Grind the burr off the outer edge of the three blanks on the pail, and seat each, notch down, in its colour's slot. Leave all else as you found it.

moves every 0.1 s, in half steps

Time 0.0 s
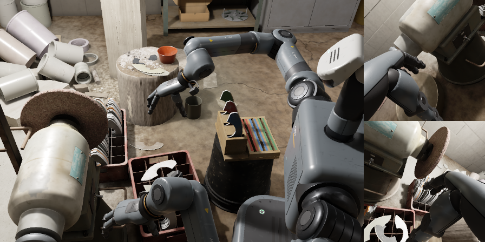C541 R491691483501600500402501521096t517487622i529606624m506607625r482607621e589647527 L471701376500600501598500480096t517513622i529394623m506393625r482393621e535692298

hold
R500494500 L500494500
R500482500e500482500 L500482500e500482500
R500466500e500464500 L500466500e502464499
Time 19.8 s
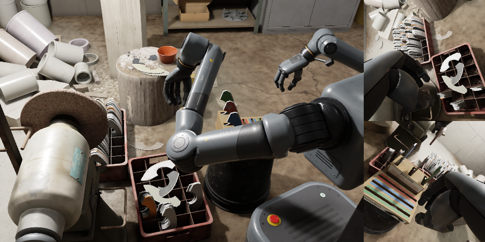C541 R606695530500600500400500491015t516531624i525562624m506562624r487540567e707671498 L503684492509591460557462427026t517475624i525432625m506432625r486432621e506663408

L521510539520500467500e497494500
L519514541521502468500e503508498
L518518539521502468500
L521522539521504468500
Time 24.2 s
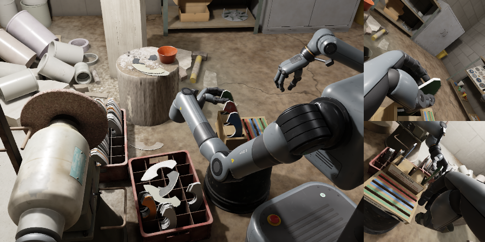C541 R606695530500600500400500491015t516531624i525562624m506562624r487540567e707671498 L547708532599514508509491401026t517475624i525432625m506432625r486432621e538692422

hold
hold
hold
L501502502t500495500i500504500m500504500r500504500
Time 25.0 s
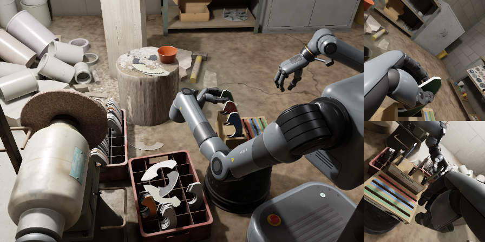C541 R606695530500600500400500491015t516531624i525562624m506562624r487540567e707671498 L547709533599514508509491401012t517468624i525439625m506439625r486439621e538692423

Lt500495500i499506500m500505500r501506500
Lt500499500i499506500m500506500r501506500
Li499506500m500506500r501506500
Lt500500499i499506499m500506499r500505500
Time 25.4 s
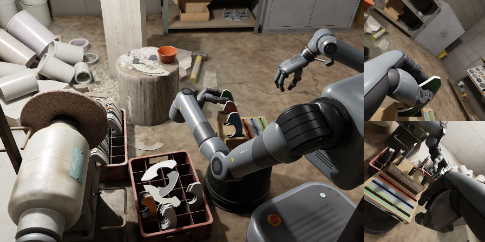C541 R606695530500600500400500491015t516531624i525562624m506562624r487540567e707671498 L547709533599514508509491401004t517467624i524446625m506446625r487447621e538692423

Lt501489497i500504498m500501499r500504499
Lt502476492i499510495m500503497
Lt504465484i499516491m500507495r500502500
Lt505465482i499518490m500509495
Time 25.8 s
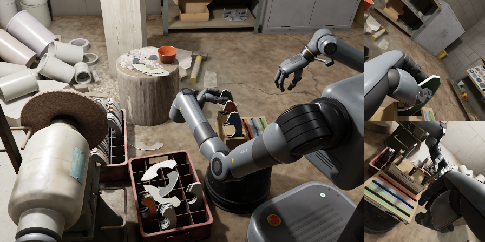C541 R606695530500600500400500491015t516531624i525562624m506562624r487540567e707671498 L547709533599514508509491401000t516463623i524447624m506447623r487450621e538692423

Lt505465482i498520490
Lr500501500
Lt505466483
hold
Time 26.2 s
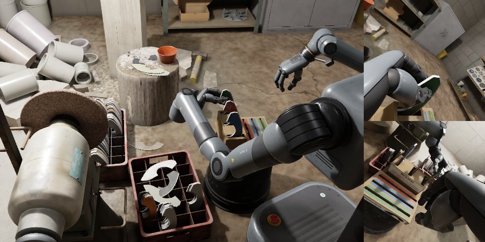C541 R606695530500600500400500491015t516531624i525562624m506562624r487540567e707671498 L547709533599514508509491401000t516462623i524447624m506447624r487451621e538692423

hold
hold
Lt503480492i499511495m500505497
Lt500498500i500501500m500501500
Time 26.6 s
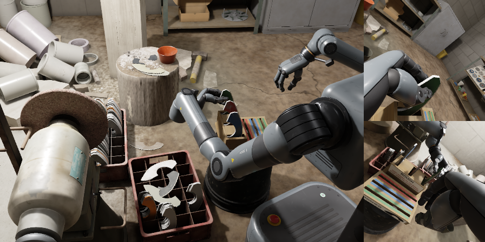C541 R606695530500600500400500491015t516531624i525562624m506562624r487540567e707671498 L547709533599514508509491401000t516462623i524447624m506447624r487451621e538692423

Lt500501500i500499500m500499500r500499500
Lt500501500i500498500m500498500r500498500
L500500500t500501499i500498500m500498500r500497500
Lt500501499i500497500m500497500r500496500
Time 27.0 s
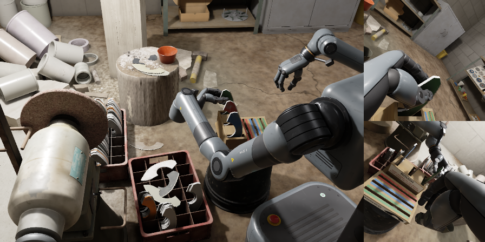C541 R606695530500600500400500491015t516531624i525562624m506562624r487540567e707671498 L547709533599514508509491401005t516466623i524444624m506445624r487449621e538692423

Lt500506499i501492500m500492500r499492500
Lt500508500i501491500m500491500r499488500
Lt500505500r499489500
Lm500497501
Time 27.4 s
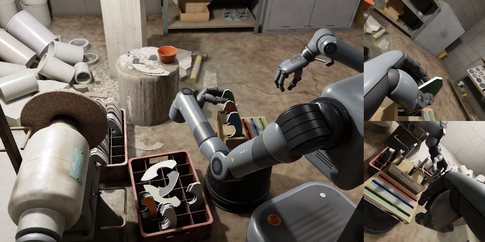C541 R606695530500600500400500491015t516531624i525562624m506562624r487540567e707671498 L547709533599514508509491401020t516472623i525435624m506436624r486436621e538692423

hold
Lr500499500
hold
Lt500499501
